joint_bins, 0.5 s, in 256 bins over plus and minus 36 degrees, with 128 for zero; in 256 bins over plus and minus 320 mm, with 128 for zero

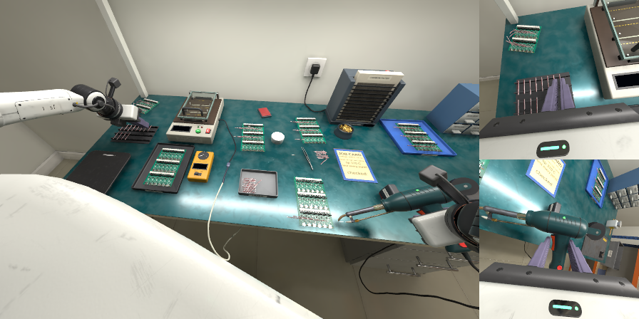R joints 108 53 -124 129 -133 82 -135, 487 -299 122, 56 -32 -76, 43 -67 60, 44. L joints 82 89 -104 80 -98 34 20, 483 672 45, 53 21 -82, 37 -93 1, 7. Torso joints 304. Base. Head 27 50. Camera 139 35 519, 57 29 -76, 45 -89 0

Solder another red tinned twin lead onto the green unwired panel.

128 128 128 128 128 128 128 83 128 128 128 128 127 127 129 17 128 128 128 128 128 128
